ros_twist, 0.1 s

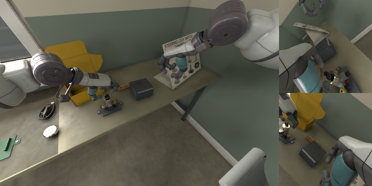R 541 -347 202, 1 1 -100, 97 25 1, 10, tips 24 36 133, 26 79 135, 9 54 92. L 650 -48 107, 21 -7 -98, -7 99 -9, 27, tips 24 -26 133, 25 -91 135, 9 -54 93. Base. Camera 249 -37 484, 63 -32 -71, -46 -89 0

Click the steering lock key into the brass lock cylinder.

right_twist: {linear: {x: 0.000, y: 0.000, z: 0.000}, angular: {x: 0.00, y: 0.00, z: 0.00}}
right_gripper: {position: 0.010}
right_thumb: {thumb_x: 0.000, thumb_y: 0.000, thumb_z: 0.000}
right_index: {index_x: 0.000, index_y: 0.000, index_z: 0.000}
right_middle: {middle_x: 0.000, middle_y: 0.000, middle_z: 0.000}
left_twist: {linear: {x: -0.073, y: 0.082, z: 0.124}, angular: {x: 0.00, y: 0.00, z: 0.00}}
left_gripper: {position: 0.027}
left_thumb: {thumb_x: 0.000, thumb_y: 0.000, thumb_z: 0.000}
left_index: {index_x: 0.000, index_y: 0.000, index_z: 0.000}
left_middle: {middle_x: 0.000, middle_y: 0.000, middle_z: 0.000}
cmd_vel: {linear: {x: 0.000, y: 0.000}, angular: {z: 0.00}}
